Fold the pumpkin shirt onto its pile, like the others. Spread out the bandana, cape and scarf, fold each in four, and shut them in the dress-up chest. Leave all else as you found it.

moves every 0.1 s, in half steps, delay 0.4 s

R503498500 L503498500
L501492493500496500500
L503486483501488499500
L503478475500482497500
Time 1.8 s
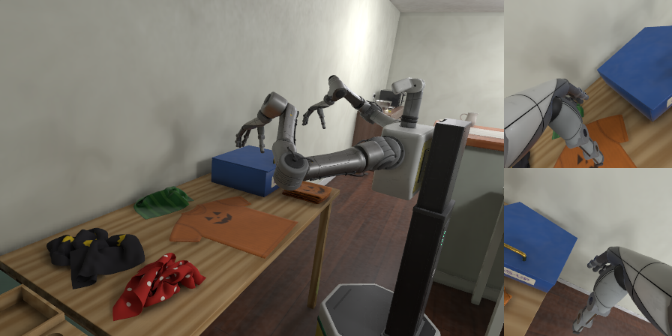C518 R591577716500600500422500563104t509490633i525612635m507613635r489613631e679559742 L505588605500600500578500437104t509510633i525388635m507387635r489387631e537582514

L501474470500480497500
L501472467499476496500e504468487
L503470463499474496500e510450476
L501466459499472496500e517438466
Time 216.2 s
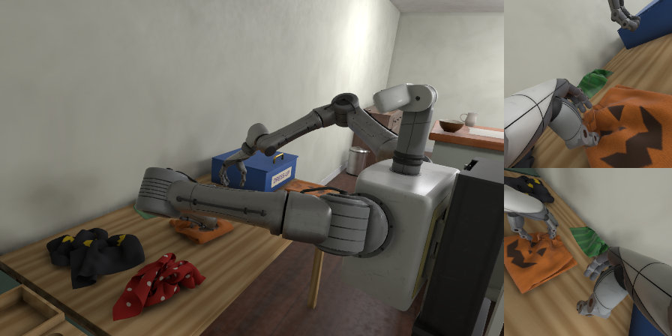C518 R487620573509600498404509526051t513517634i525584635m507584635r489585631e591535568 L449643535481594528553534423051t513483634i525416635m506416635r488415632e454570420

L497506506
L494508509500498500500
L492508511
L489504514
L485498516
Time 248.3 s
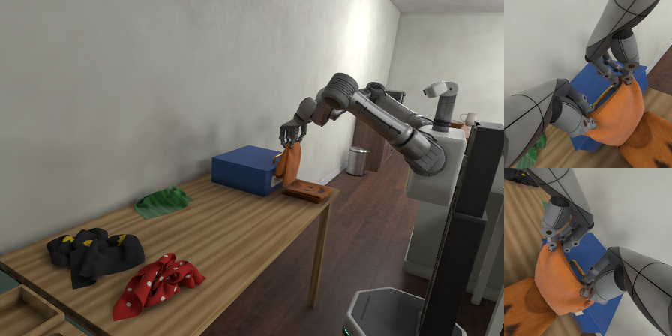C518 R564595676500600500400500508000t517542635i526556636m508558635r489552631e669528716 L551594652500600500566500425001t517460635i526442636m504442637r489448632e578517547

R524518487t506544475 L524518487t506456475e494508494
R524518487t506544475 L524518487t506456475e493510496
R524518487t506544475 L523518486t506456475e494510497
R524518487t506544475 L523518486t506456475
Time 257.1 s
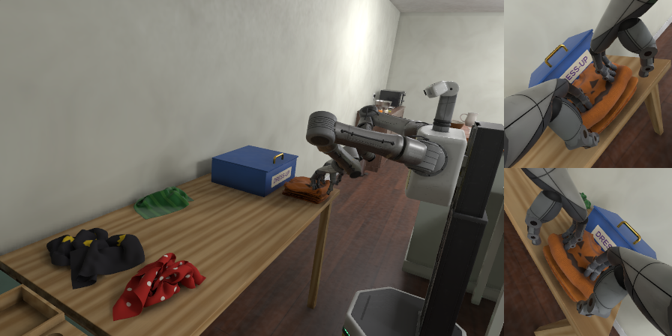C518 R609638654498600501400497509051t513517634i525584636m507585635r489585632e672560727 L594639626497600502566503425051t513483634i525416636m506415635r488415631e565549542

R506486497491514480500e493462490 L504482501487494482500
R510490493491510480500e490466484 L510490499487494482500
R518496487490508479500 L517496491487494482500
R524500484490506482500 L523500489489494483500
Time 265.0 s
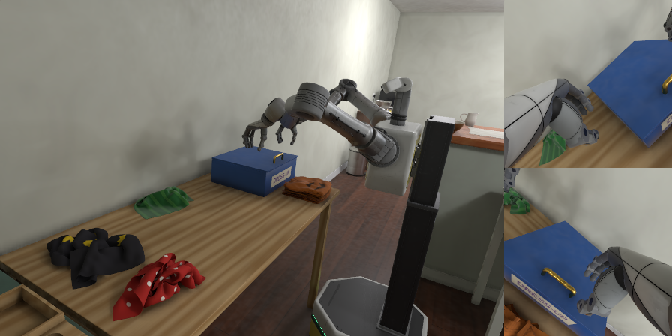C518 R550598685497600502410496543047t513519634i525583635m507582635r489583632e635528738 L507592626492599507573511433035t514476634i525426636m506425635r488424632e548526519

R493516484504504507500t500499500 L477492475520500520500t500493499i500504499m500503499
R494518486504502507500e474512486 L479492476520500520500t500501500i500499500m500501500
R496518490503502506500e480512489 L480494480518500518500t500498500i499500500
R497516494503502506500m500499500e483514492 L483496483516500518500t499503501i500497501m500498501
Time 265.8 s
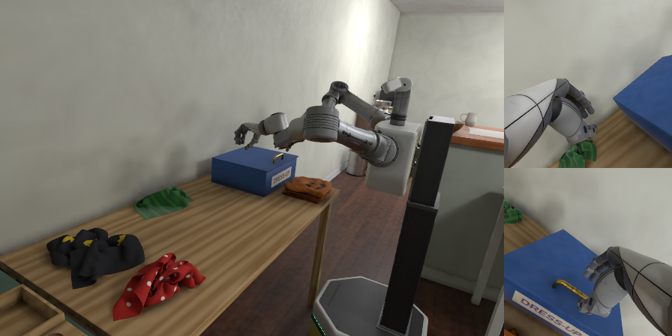C518 R545603676485598509414482548044t514521634i525580635m507582635r489582632e623532731 L495588616464588532565548441021t515469634i525431635m506431635r488429632e555540501

hold
hold
hold
hold
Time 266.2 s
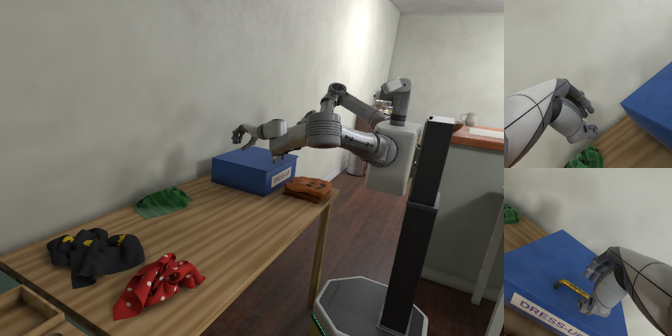C518 R544606676482598510415479549044t514521634i525580635m507581635r489582632e621534730 L492587614458582538561557445023t515469634i525430636m506430635r488429632e557544498

R503498503 L504496501
hold
hold
R504498501
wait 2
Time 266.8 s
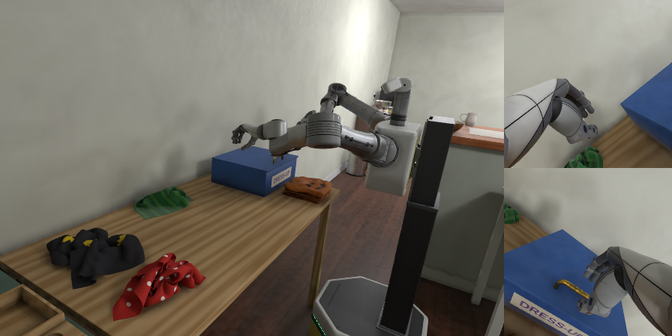C518 R544606676482598510415479549044t514521634i525580635m507581635r489582632e621534730 L492587614458582539561557445023t515469634i525430636m506430635r488429632e557544498

R500502500
R500508500
R497516500
R497520500
R496522499 L503498503
R496524499
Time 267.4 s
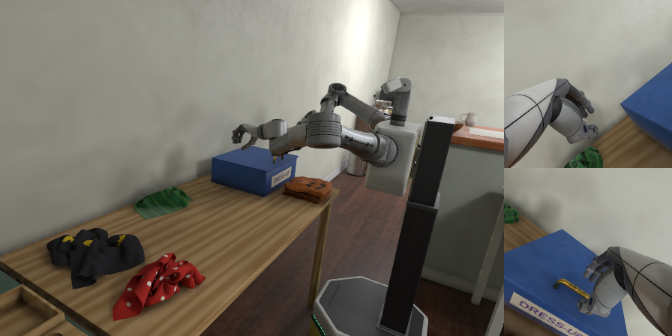C518 R544606676482598510415479549044t514521634i525580635m507581635r489582632e621534730 L492587614458582539561557445023t515469634i525430636m506430635r488429632e557544498

R494524500
R496520501
R497516500e490506493
R499512499e491506494
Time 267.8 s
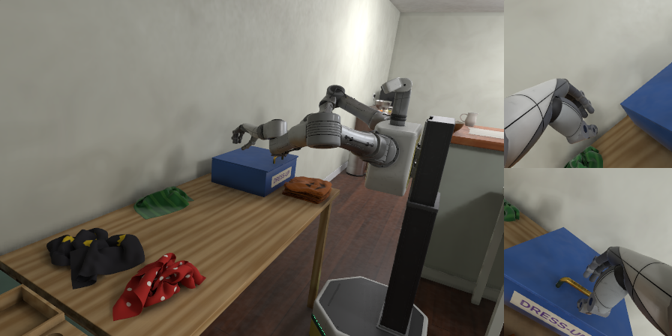C518 R543610676482598510415479549044t514521634i525580635m507581635r489582632e619538730 L492587614458582539561557445023t515469634i525430636m506430635r488429632e556544498

hold
R503500500
hold
hold
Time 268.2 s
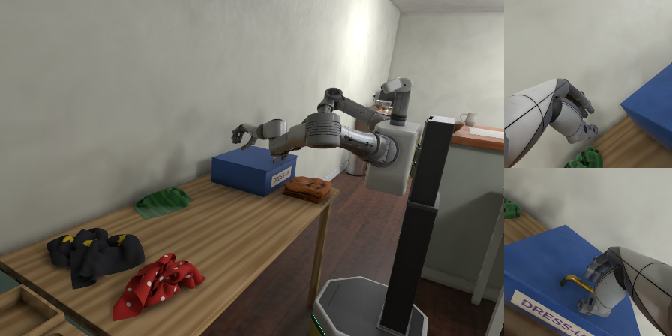C518 R541615676482598510415479549044t514521634i525580635m507581635r489582632e617541730 L492587614458582539561557445023t515469634i525430636m506430635r488429632e556544498

Rt500503500i500497500m500497500r500496500
Rt501504500i500496500m500495500r500494500
Ri500496500r500494500
Rt501503500i500496500m500495500r500494500
Rt500503500i500496500m500495500r500494500
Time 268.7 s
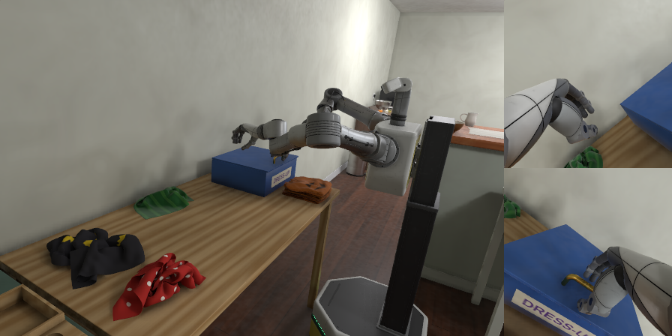C518 R541616675482598510415479549044t514521634i525580635m507580635r489582632e616541729 L492587614458582539561557445023t515469634i525430636m506430635r488429632e556544498

Rt500503500i500496500m500495500r500494500
Rt500503500i500496500m500495500r500494500
Rt501503500i500496500m500495500r500494500
Rt501503500i500496500m500495500r500494500
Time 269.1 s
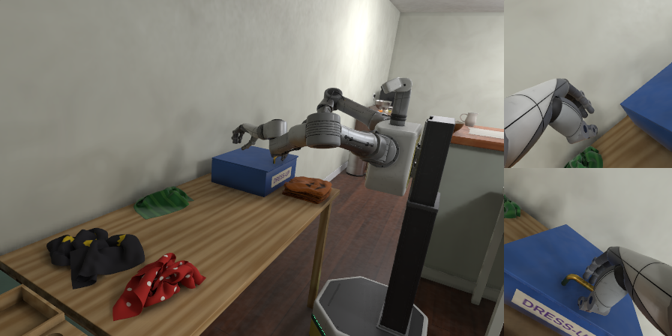C518 R541616675482598510415479549034t514525634i525575635m507574635r489574632e616541729 L492587614458582539561557445023t515469634i525430636m506430635r488429632e556544498

Rt501504500i500496500m500495500r500494500
Ri500496500m500495500r500494500
Rt501504500i500496500m500495500r500494500
Rt501504500i500495500m500495500r500499499
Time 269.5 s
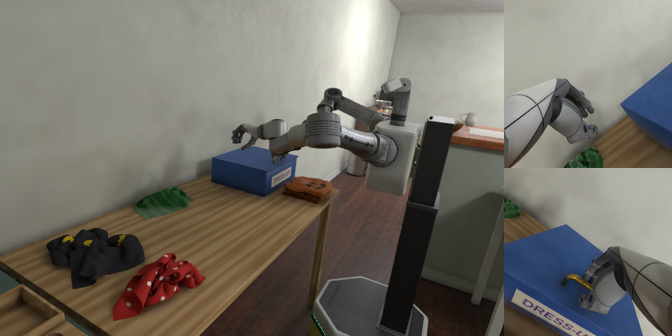C518 R541616675482598510415479549024t515528634i525570635m507568635r489566632e616541729 L492587614458582539561557445023t515469634i525430636m506430635r488429632e556544498

Ri500495500m500495500
Rt501504500i500495500m500495500
Ri500495500m500495500
Rt501504500i500495500m500500499
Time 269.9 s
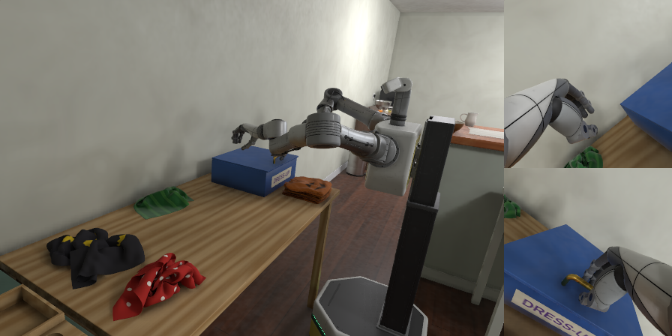C518 R541616676482598510415479549014t516533634i525565635m507561635r489561633e616541729 L492587614458582539561557445023t515469634i525430636m506430635r488429632e556544498

Rt501503501i500499500m500501499
Rt500503500
Rt501504500
Rt501505500
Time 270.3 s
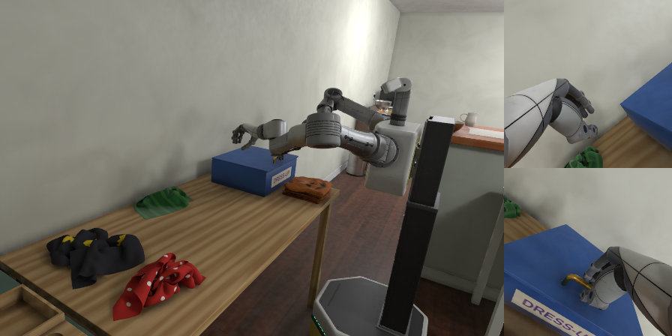C518 R541616676482598510415479549005t516537634i525560636m507557636r489562631e616541729 L492587614458582539561557445023t515469634i525430636m506430635r488429632e556544498

Rt500501500i499498499
Rt501510496i498492497m499496498r500498499
Rt502520492i497487495m499493497r500497499
Rt503526488i497483493m499491496r500496498
Rt502525489r500496498
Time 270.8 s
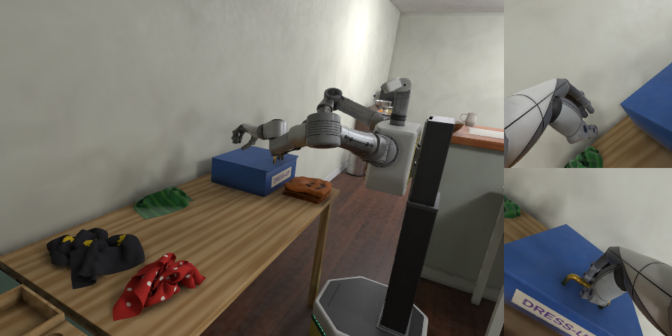C518 R541616676482598510415479549003t517541635i525560636m507559636r489562631e616541729 L492587614458582539561557445023t515469634i525430636m506430635r488429632e556544498

Rt502524489m500494497
Rt501521490
Rt501521490
Rt501521490i497485493
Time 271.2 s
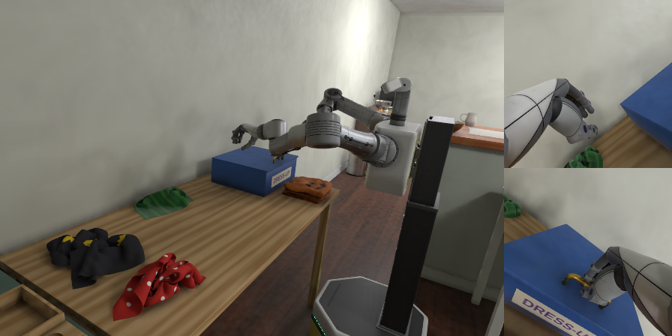C518 R541616676482598510415479549000t517544633i524557635m506556634r489561631e616541729 L492587614458582539561557445023t515469634i525430636m506430635r488429632e556544498

Rt500521491
Rt500520491
Rt500521491
Rt500521491
Rt500521491
Rt500521490
Rt499521490
Rt499521491m500497499
Rt499521491
Rt499521491
Rt499521490m500495497
Rt498521490
R503494500t498521491
Rt498521491
Rt498521491
Rt498521491
Rt498521490
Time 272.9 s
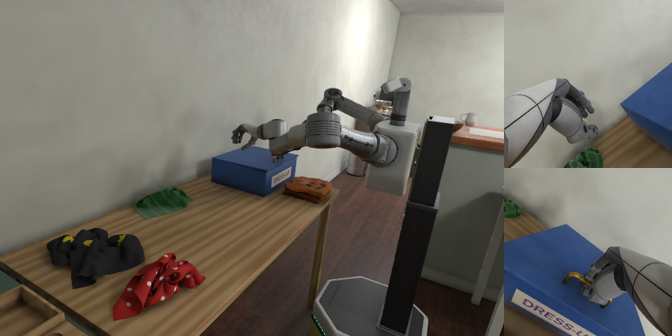C518 R541616676482598510415479549000t518546633i524557635m507554634r488560630e616541729 L492587614458582539561557445023t515469634i525430636m506430635r488429632e556544498

R503488500t497521491i498485494
R501480501t497521491
R500472503500500497500t497520491
R499464501t497521490
R497458503499500499500t497521490
R497458503499500499500t497521490m499495497
R496458504499500496500t496520490
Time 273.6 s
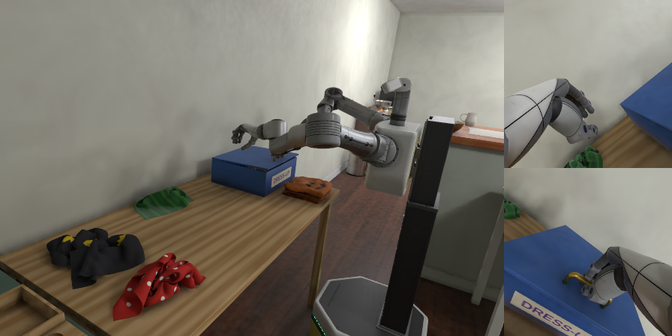C518 R540614676482598510415480549000t518546633i525557635m507554634r488559630e617540729 L492587614458582539561557445023t515469634i525430636m506430635r488429632e556544498

R496456504499500496500t496520491e508472494
R494456506t496520491e510474496
R493458504499500499500t496520491m500494497e508476494
R493458504497500497500t496520491e507478493
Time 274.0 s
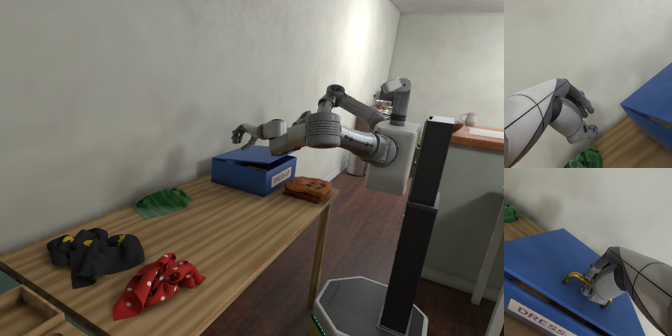C518 R539607677484598509415482549000t518547632i525557635m506554633r488559630e619536729 L492587614458582539561557445023t515469634i525430636m506430635r488429632e556544498

R492456506499500496500t495520491e506480494
R492458506t495520491e506482494
R493464504499498499500t495519491e504486496
R496470504t495519491e503488494
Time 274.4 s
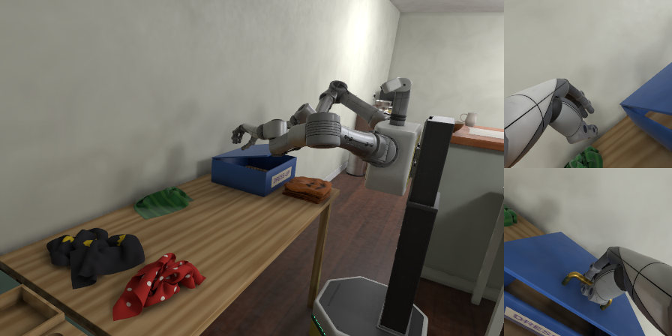C518 R537599678487599508415485550000t518547632i525557635m506553633r488559630e621531729 L492587614458582539561557445023t515469634i525430636m506430635r488429632e556544498

R497474503500500500500t495519491
Rt494519492i496484493
Rt494519492
Rt494519492i497483493
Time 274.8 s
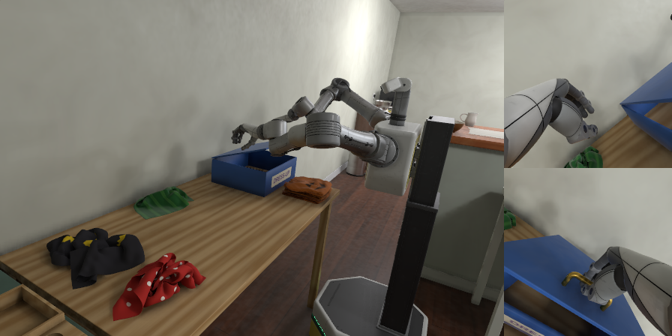C518 R534593679490599506414488550000t518547632i525557635m507553633r488559630e623527728 L492587614458582539561557445023t515469634i525430636m506430635r488429632e557544498

Rt502522490i499482492r500499500
R506492500t501522490m499495497
R503484500500500500500t501522490
R497476503499500499500t501522490
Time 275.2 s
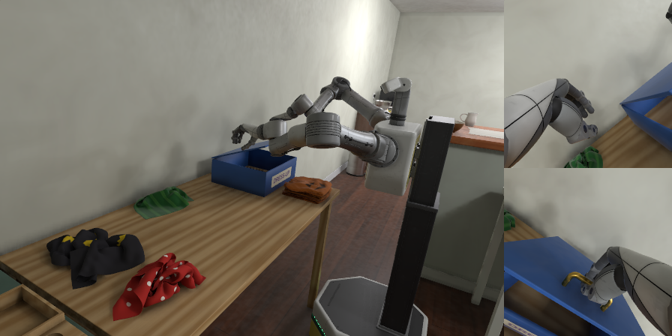C518 R534591680490599506414488550000t518547633i522558636m507553634r488559630e623525727 L492587614458582539561557445023t515469634i525430636m506430635r488429632e557544498

R494468506t501522490
R489460509499500499500t501522490
R484454510497498497500t500521490
R483450511497498497500t500521490m500494497
R480450514499500496500t500521490
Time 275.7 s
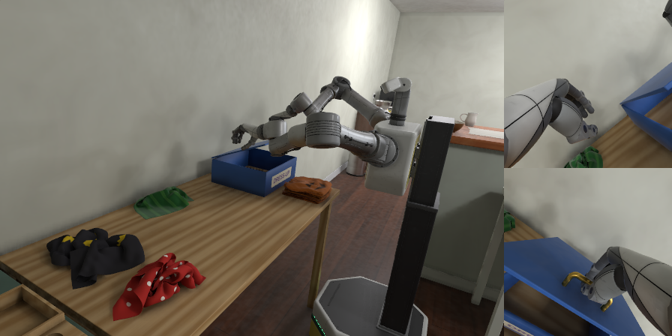C518 R533588680491599505414489550000t518547632i522558636m506553634r488560631e623525727 L492587614458582539561557445023t515469634i525430636m506430635r488429632e557544498

R480450514499500496500t500521490
R477450514497500497500t500521490
R476452516497500497500t499521490e490488482
R475452517t499521490m500494496e486488477
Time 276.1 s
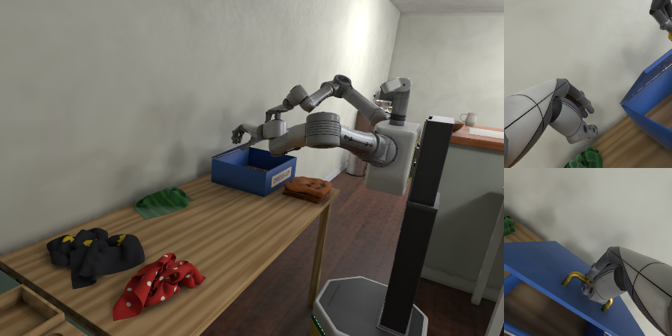C518 R528581683494600503413493549000t518548632i522558636m506553634r488560631e624522726 L492587614458582538561557445023t515469634i525430636m506430635r488429632e557544498

R475454517499500499500t502521490r500499500
R473454519497500497500t502521490 L504496499
R472454517499500496500t502521490
R470456519500500497500t502521490r500498500
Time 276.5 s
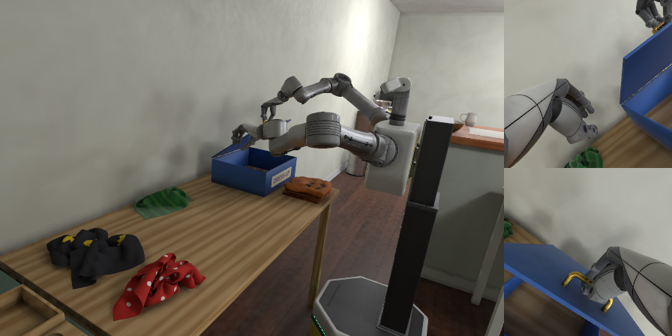C518 R522573686498600501413498550000t518548632i522558636m506553634r488560631e623520723 L492587614458582538561557445023t515469634i525430636m506430635r488429632e557543498

R470458519499500499500t502521490
R469458520499500499500t502521490
R468454521499500499500t502521490r500497499
R470458519499500499500t502521490
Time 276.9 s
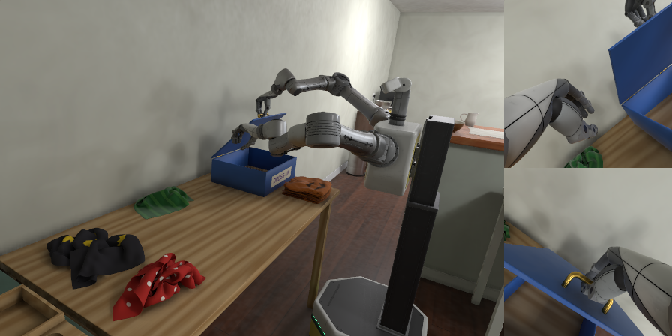C518 R516566690502600499413503550000t518548632i522559636m507553634r488560631e619519719 L492587614458582538561557445023t515469634i525430636m506430635r488429632e557543498

R473462516499500499500t502521490m499493496
R479468513499500499500t501521490
R486472509t501521490
R494478503501500501500t502521490
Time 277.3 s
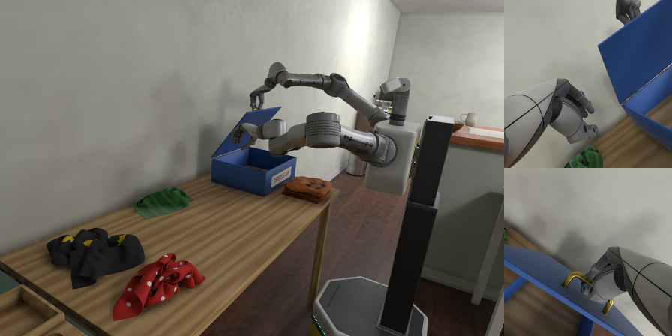C518 R508560695506600497413507550000t518548632i522559636m507553634r488559631e614520713 L492587614458582538561557445023t515469634i525430636m506430635r488429632e557543498

Rt502521490
Rt502521490
Rt502521490
Rt502521490 Lt500501500i500499500m500499500r500499500
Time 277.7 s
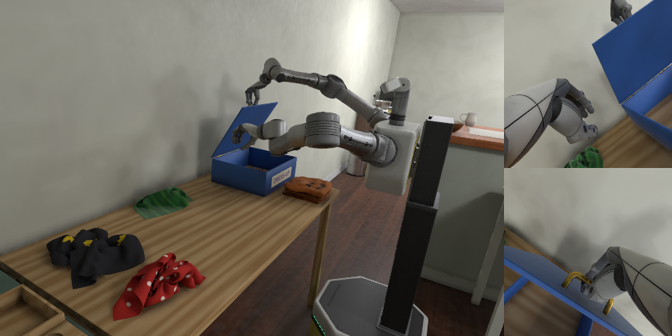C518 R503557697508600495414510550000t518548632i522559636m507553634r488559631e609522707 L492587614458582538561557445023t515469634i525430636m506430635r488429632e557543498

R506484497t502521490 L497494503504500499500t499505500i500495500m500495500r500495500
Rt502521490 L492490506510502496500t499508500i500492500m500492500r500492500
Rt502521490 L483488509516506493500t499509500i500491500m500491500r500491500
Rt502521490 L477486511518506493500
Rt502521490 L473486513521508490500
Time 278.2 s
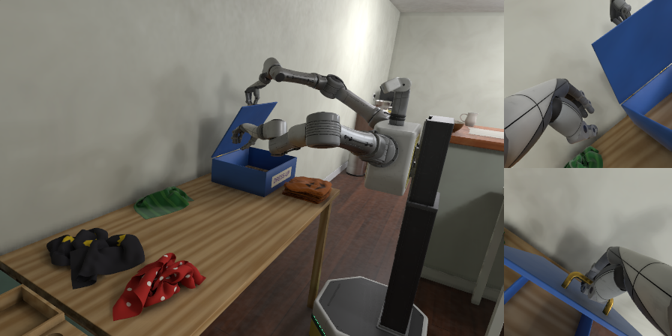C518 R503557697508600495414510550000t518548632i522559636m507553634r488559631e608522706 L492587614458582539561557445024t515470634i525429636m506429636r488428632e557543498

Rt502521490 L475484514523508489500
Rt502521490 L475486514524508487500
Rt502521490 L475486517525508489500
Rt502521490 L475486514525508489500
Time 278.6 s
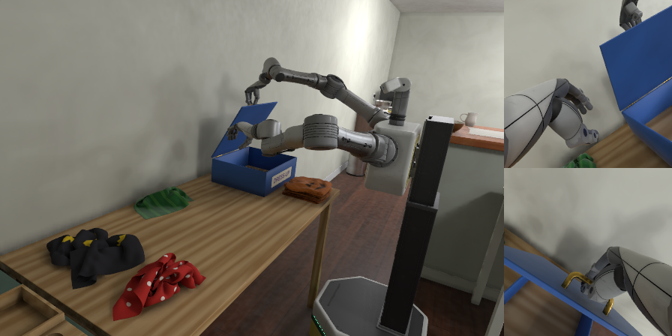C518 R503557698508600495414510550000t518548632i522559636m507553634r488559631e608522706 L487585617464579549562560449043t514479634i525420636m506419636r488419632e555545498

Rt502521490 L476488516524508490500
Rt502521490 L477488514524508490500
Rt502521490 L479488516525508489500
Rt502521490 L480488514525508489500
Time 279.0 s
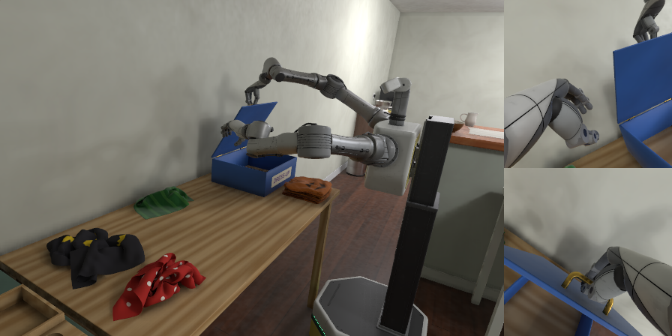C518 R503557698508600495414510550000t518548632i522559636m507553634r488559631e608522706 L481583621474572564565562456044t514479634i525419636m506419636r488418632e552553500

Rt502521490 L483488514525508489500
Rt502521490 L485490516525508489500
Rt502521490 L486490517525508489500
Rt502521490 L489490517525508489500
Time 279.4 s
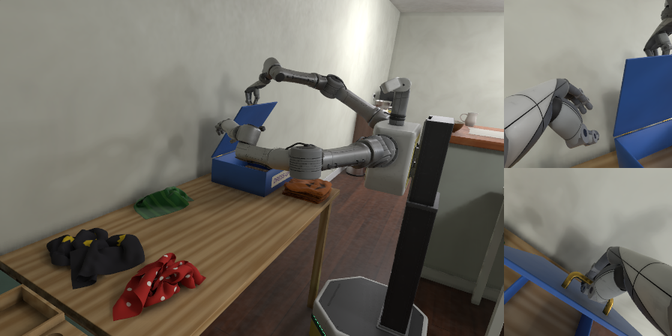C518 R503557698508600495414510550000t518548632i522559636m507553634r488559631e608522706 L476581625484562577568563463044t514479634i525419636m506419636r488418632e547570502

Rt502521490 L489492517525508489500e489584551
Rt502521490 L490494516525508489500
Rt502521490 L490494516524508490500
Rt502521490 L493492516524508490500
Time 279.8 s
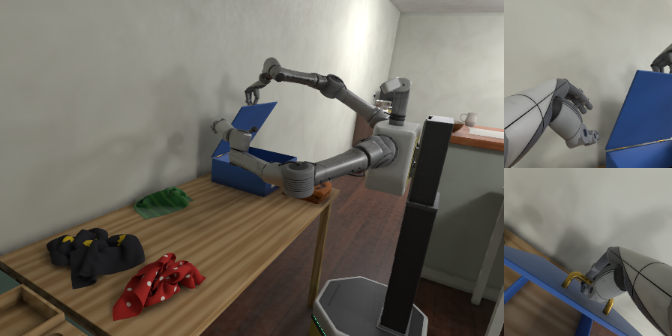C518 R503557698508600495414510550000t518548632i522559636m507553634r488559631e608522706 L472579628494548587571563469044t514479634i525419636m506419636r488418632e544587508

Rt502521490m499492496 L496494516525508489500
Rt502521490 L499496516525508489500
Rt502521490 L500496517524508487500
Rt502521490m500493496 L500496517524508487500
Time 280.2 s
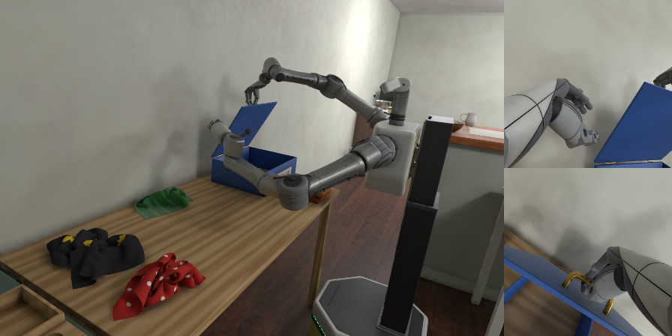C518 R503557698508600495414510550000t518548632i522559636m507553634r488559631e608522706 L469578632504533594575562476044t514479634i525419636m506419636r488418632e543602517

Rt502521490 L503496517525508489500
Rt501521490 L504498518525506489500
Rt501521490m499493495 L506498517523506489500
Rt501521490m499492495 L507498516523508489500
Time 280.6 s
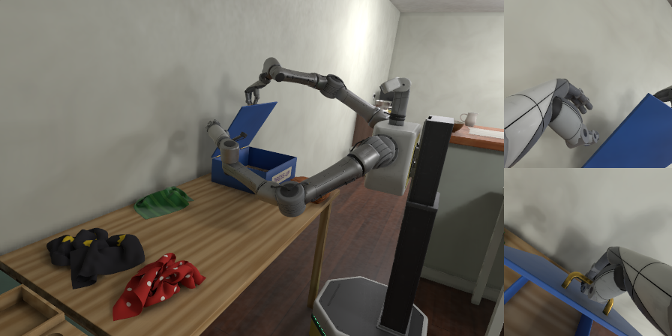C518 R503557698508600495414510550000t518548632i522559636m506553634r488559631e608522706 L468577636512515598579559482044t514479634i525419636m506419636r488418632e543613526

Rt501521490 L510498518523508489500
Rt501521490m499493496 L514498523521506490500
Rt501521490m499493495 L519498527516506493500
Rt501521490 L526496537508504497500
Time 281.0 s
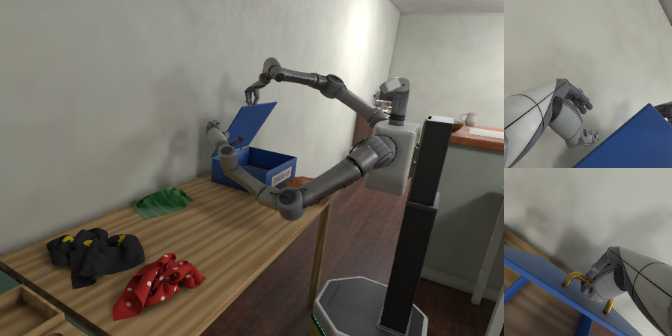C518 R503557698508600495414510550000t518548632i522559636m506553634r488559631e608522706 L468576639518497598583554487044t514479634i525419636m506419636r488418632e544622536

Rt500521490m500494496 L533496547
Rt502521490 L533496544
Rt502521490 L527496532
Rt502521490 L517494517
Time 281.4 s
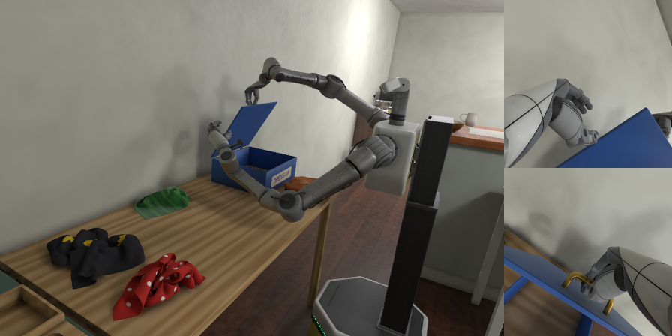C518 R503557697508600495414510550000t518548632i522559636m505553633r488559631e608522706 L470576644522483596586550490044t514479634i525419636m506419636r488418632e546628546

Rt502521490 L509496506
Rt502521490
Rt502521490
Rt502521490
